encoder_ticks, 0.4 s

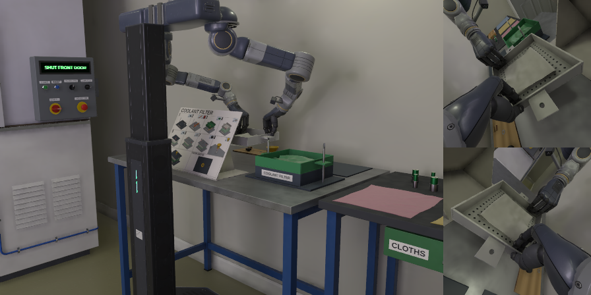R joints 39 71 -105 73 112 -52 -71, 484 -96 998, 0 0 -100, -2 100 0, 0, tips 16 40 123, 21 52 124, 6 53 125, -13 52 122, -27 52 110. L joints 44 67 -102 75 106 -55 -70, 480 117 997, 0 0 -100, -1 100 0, 0, tips 15 -38 124, 21 -51 126, 5 -51 125, -13 -51 121, -27 -50 110. Torso joints 777. Base. Camera -937 -1345 1270, 66 74 -17, 75 -67 -1
2490,2851,849,2878,3320,1461,1243,0,16,40,123,21,52,124,6,53,125,-13,52,122,-27,52,110,2547,2810,892,2898,3253,1422,1254,0,15,-38,124,21,-51,126,5,-51,125,-13,-51,121,-27,-50,110,777,0,0,2048

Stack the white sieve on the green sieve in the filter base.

2551,2928,875,2971,3343,1418,1296,0,21,80,99,19,32,114,5,41,119,-12,45,118,-26,48,108,2549,2884,915,2992,3262,1409,1365,0,22,-81,98,18,-28,113,5,-40,119,-12,-46,119,-25,-47,109,777,0,0,2048
